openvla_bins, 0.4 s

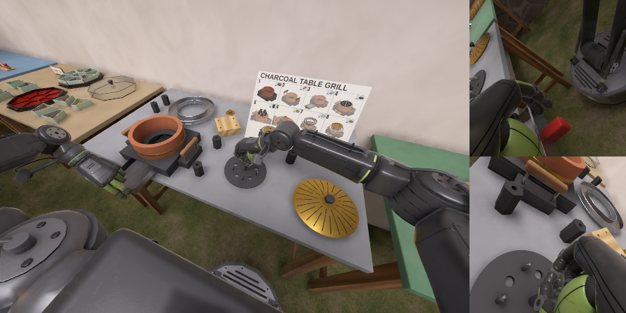R 34 25 604, -5 64 76, -78 -51 37, 0, tips 22 42 105, 19 50 107, 6 46 61, -10 43 56, -22 42 51. L -414 114 553, 7 58 81, -88 -34 32, 70, tips 15 -4 124, 24 -89 126, 6 -89 125, -10 -40 66, -22 -39 59. Base. Head 23 48. Camera 516, 0 -67 -74

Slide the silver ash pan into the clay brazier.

128 128 128 128 128 128 0 128 128 128 128 128 128 128 128 128 128 128 128 128 128 128 142 104 149 148 136 120 186 128 128 128 128 128 128 128 128 128 128 128 128 128 128 128 128 128 128 128 128
